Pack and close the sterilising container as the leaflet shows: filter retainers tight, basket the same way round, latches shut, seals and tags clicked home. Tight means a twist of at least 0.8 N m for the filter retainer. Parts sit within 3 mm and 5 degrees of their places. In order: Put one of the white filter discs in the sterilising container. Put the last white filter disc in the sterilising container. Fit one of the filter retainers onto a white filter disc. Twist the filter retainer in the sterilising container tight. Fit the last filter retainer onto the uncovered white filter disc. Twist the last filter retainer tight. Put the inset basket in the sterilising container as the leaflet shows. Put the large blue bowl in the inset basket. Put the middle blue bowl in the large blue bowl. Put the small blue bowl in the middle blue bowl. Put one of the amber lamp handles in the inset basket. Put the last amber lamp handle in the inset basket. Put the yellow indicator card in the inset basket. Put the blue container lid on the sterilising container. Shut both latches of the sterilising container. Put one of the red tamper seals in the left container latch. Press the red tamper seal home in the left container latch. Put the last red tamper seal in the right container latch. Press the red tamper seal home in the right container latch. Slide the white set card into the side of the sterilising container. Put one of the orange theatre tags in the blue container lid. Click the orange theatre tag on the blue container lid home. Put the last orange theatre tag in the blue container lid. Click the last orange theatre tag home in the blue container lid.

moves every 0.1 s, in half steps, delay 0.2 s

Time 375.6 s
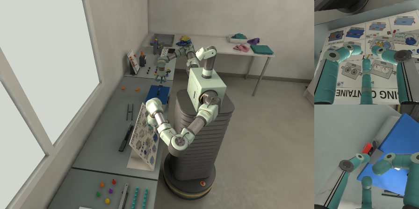C538 R517753659500600500479500402010t500499647i517510608m484510608e582667668 L501727468503599514515513402025t500520647i518490647m482490647e532686400

R502520498
R502530498
R502534500
R504530502
R504526504
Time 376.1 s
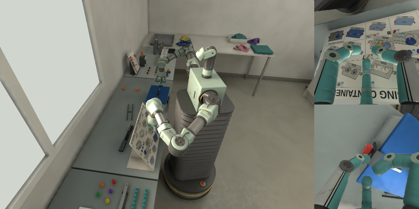C538 R516756659500600500479500402010t500500647i517510608m484510608e580668668 L501727468503599514515513402025t500520647i518490647m482490647e532686399

R504522504
R504524502
R504524498
R502522496
Rt500495504
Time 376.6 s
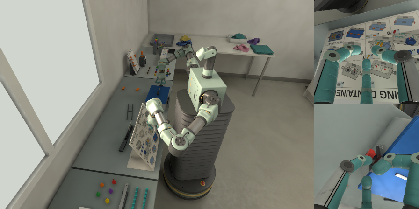C538 R517760661499600500479500402012t500504643i517510608m484510608e579669668 L501727467502599514515514402025t500520647i518490647m482490647e532686400

Rt500493505
Rt500492506
Rt500491507
R501522490t500490508
R501528490t500489508
R501534492t500487509
R501540490t500485510
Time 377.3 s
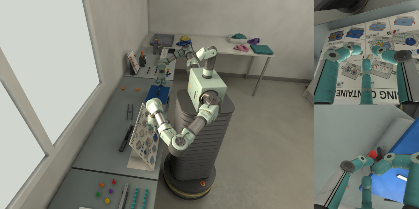C538 R517761662499600500479500402014t500507641i517510608m484510608e579669668 L501727467503599514515514402025t500520647i518490647m482490647e532686400

R501544490t500483511
R501548488t500481512
R501548488500498496500t500480513
R498502504500500500500t500478514
Rt500476514
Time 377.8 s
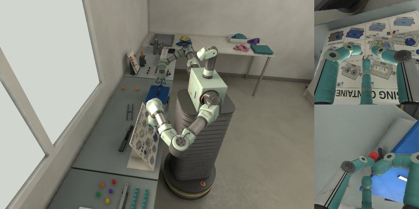C538 R517762662498600500478500402015t500509640i517510608m484510608e579669668 L501727467502599514515514402025t500520647i518490647m482490647e532686400

Rt500476513
Rt500477512
Rt500476512
Rt500476511
R499502508t500471511
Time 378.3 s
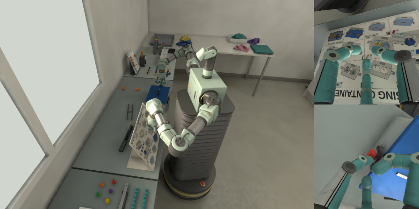C538 R517760661499600499479499402013t500506645i517510608m484510608e579668668 L501727467503599514515514402025t500520647i518490647m482490647e532686399

R499484508t500469511
R501468510t500470510
R502458504t500501499
R506460499t500519493
R506474495t500521492
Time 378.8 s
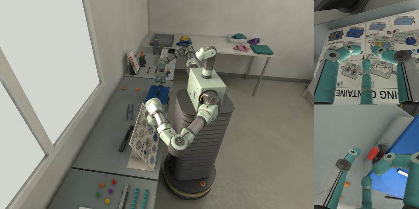C538 R516757663499600500478500402025t500477656i517510608m484510608e580668668 L500727468503599514515513402025t500520647i518490647m482490647e532686400

Rt500513494
hold
hold
hold
hold
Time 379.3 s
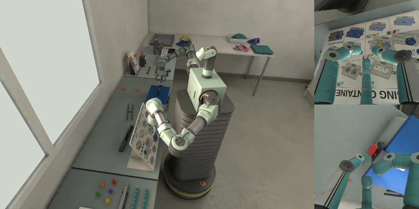C538 R517753663498600500478500402010t500499647i517510608m484510608e582666668 L501727467503599514515514402025t500520647i518490647m482490647e532686399

hold
hold
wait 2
Rt500499500i500500502m499500502
Rt500484505i504503515m495503515
Rt500456508i521512534m478513534
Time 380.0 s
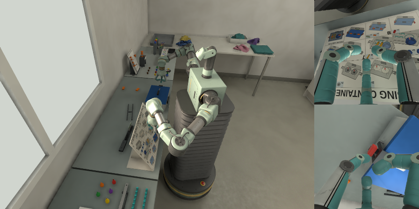C538 R517753663498600500478500402010t500500647i517510608m484510608e582666668 L501727468503599514515513402025t500520647i518490647m482490647e532686399

Rt500435503i543525536m456525536
Rt500440497i546526524m454526524
Rt500457491
Ri518510499m483510499
Rt500491496
